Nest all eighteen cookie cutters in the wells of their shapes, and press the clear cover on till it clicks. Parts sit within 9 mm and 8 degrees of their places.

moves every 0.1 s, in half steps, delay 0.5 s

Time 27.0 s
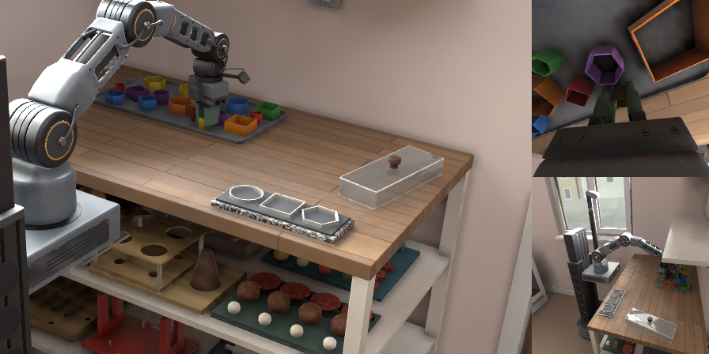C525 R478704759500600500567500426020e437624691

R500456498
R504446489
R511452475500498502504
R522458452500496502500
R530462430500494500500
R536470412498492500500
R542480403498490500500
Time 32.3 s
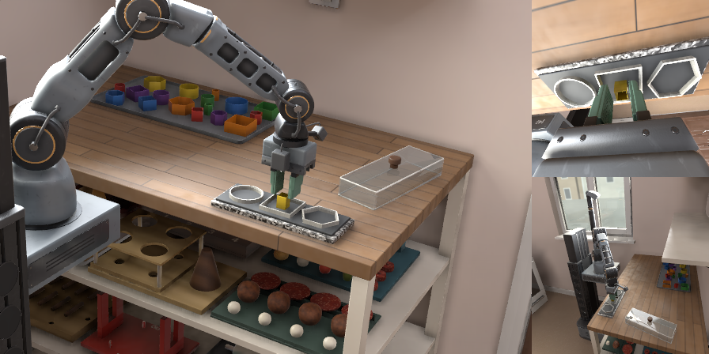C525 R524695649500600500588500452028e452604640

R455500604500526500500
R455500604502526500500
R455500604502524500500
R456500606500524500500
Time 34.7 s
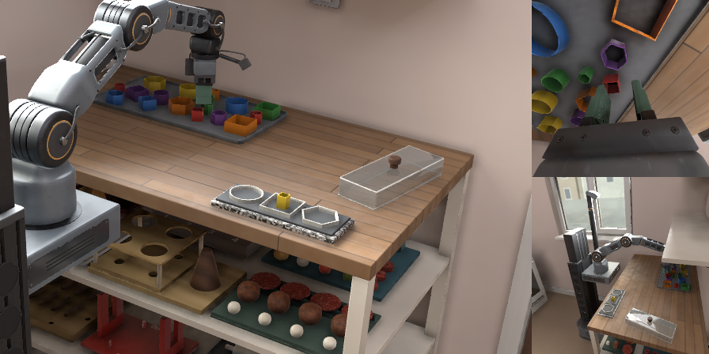C525 R474693769500600499507499400036e435627694

hold
hold
R500512498500502502500
R500526498500504502500
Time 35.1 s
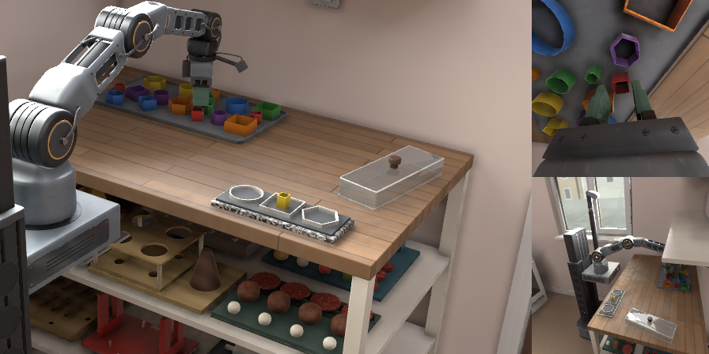C525 R473695772500600500504500400036e435632697

R502538500
R500538500500502500495
R500528500
R500514498500500500495
hold
R500500500500500500495
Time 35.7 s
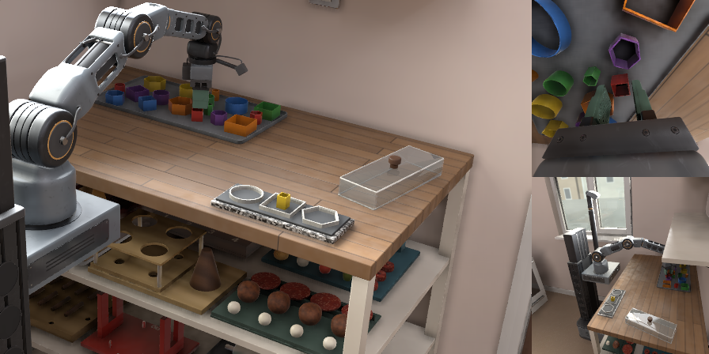C525 R473698772500600500503500400036e435633697

R500500500500500500495
R500500500500500500495
hold
R500500500500500500495
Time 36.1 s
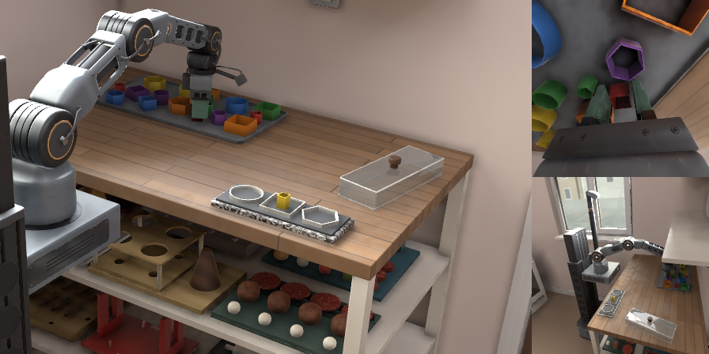C525 R473704772499600500502500400033e436635698

hold
R500500500500500500504
hold
R500496500
R500478500
R502458500
R506450489500498500500
R510450473498494500500
R520456451498488500500
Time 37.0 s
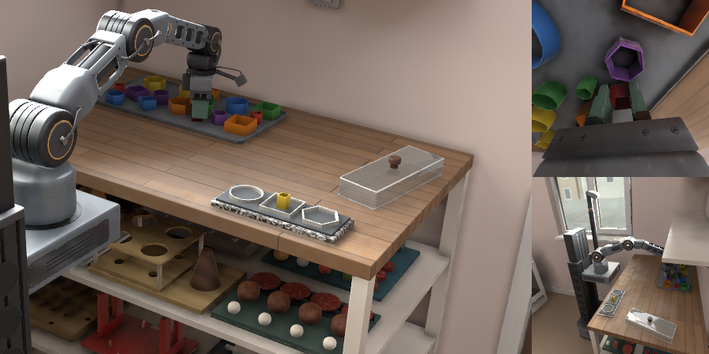C525 R473704771500600500502500400028e436635698

R530462430500482500500
R538470412500478500500
R542478401500476500500
R543490396498476500500
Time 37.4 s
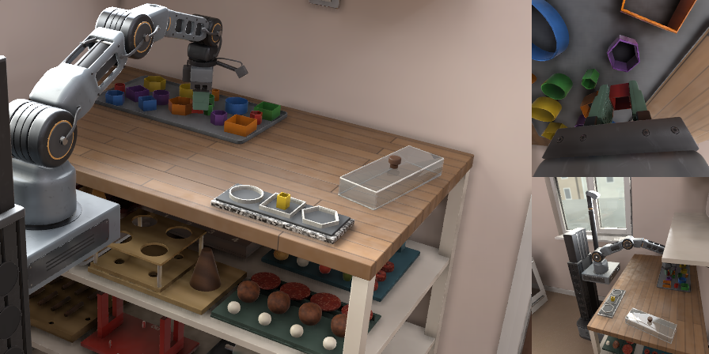C525 R474697771500600500503500400028e435632697

R544496394498474500500
R544498394500474500500
R543498396500474500500
R543500396498474500500
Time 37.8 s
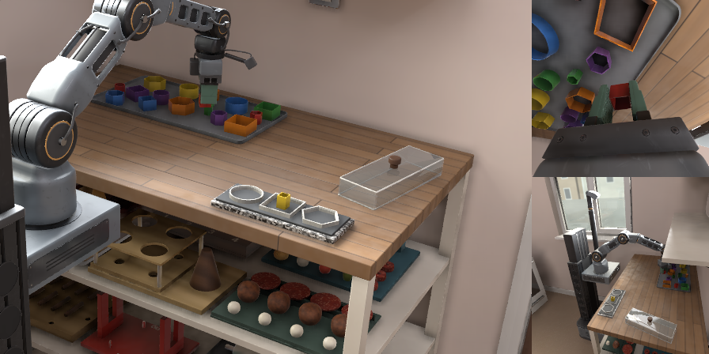C525 R479689757500600500515500401028e436618687

R545500396498474500500
R544500394500474500500
R544500394500474498500
R545500396498474498500
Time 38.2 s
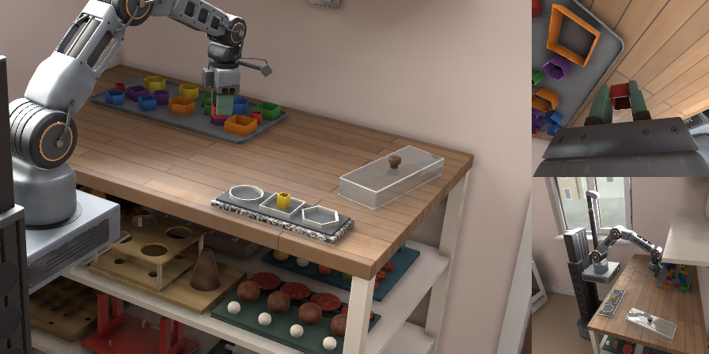C525 R489687734500600500533501406028e437608674

R545498396498474500500
R543500396500476500500
R542500394500476500500
R545500396498474500500
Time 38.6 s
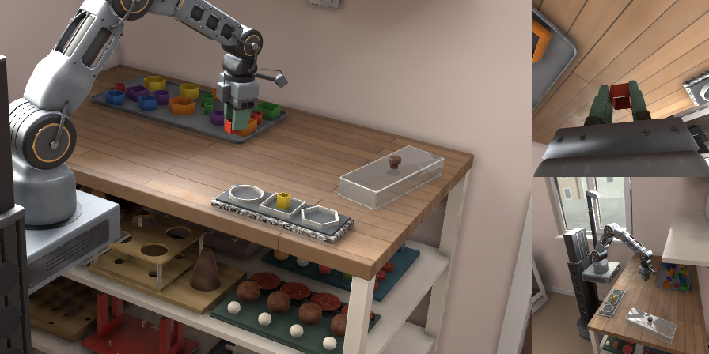C525 R498687712499600501551501414028e439602663

R545500396498474500500
R545500396500474500500
R543500398500474498500
R538504412500478498500
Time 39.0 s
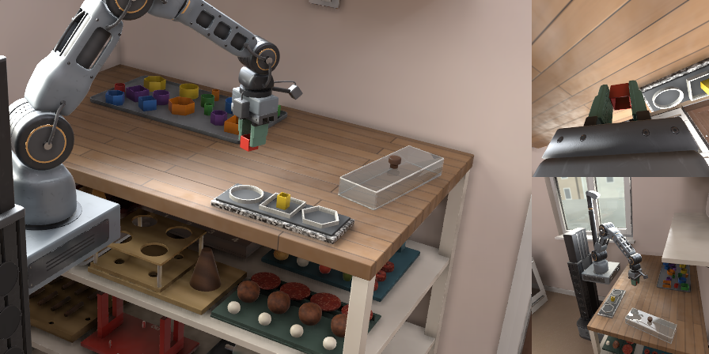C525 R507687689500600500566500425028e441599654

R531508428498482500500
R521514448498486500500
R515516466500492500500
R509512484500496500500
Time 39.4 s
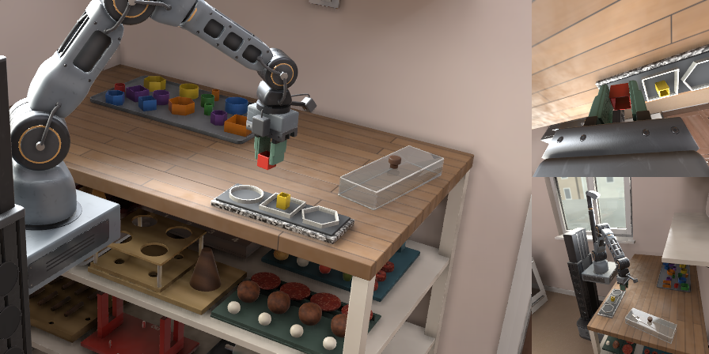C525 R517687667499600500579501439028e444600646

hold
R500502500
hold
hold
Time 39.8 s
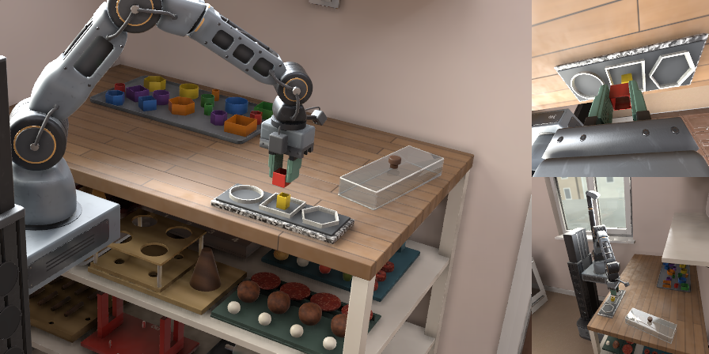C525 R523689651500600500587500451028e448601640

hold
R498506500500500498500
R498514500
R498524500
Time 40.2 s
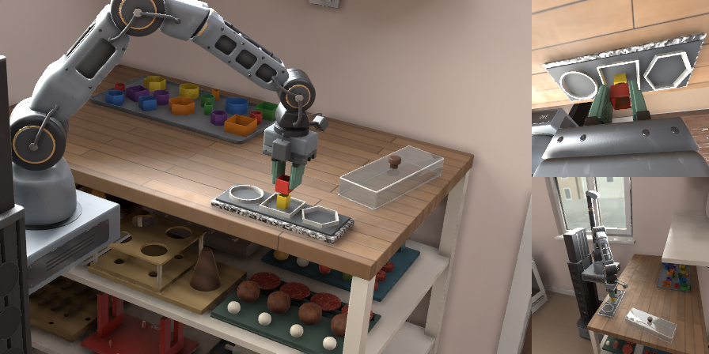C525 R524691648500600500588500452028e450602640

R500530500
R500532500
R500530500
R500522500
R500512500
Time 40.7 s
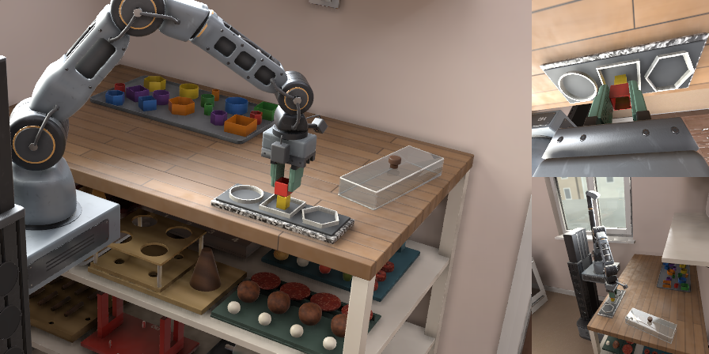C525 R524693648500600500588499452028e450602640

hold
hold
R500502500500500500510
R500502500500500500508
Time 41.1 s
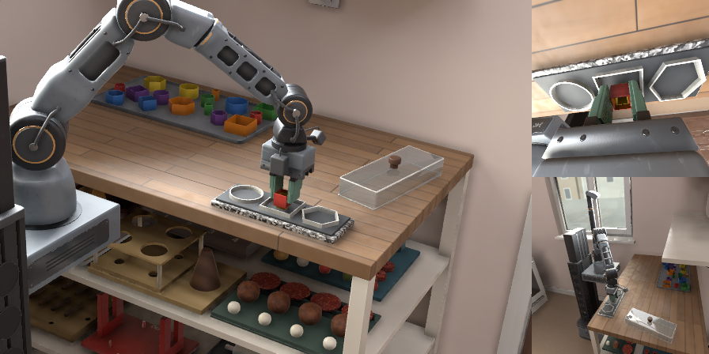C525 R524699648500600500588500452028e452604640

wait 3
R500500500
R500496500
R500478500
R498458502500500500508
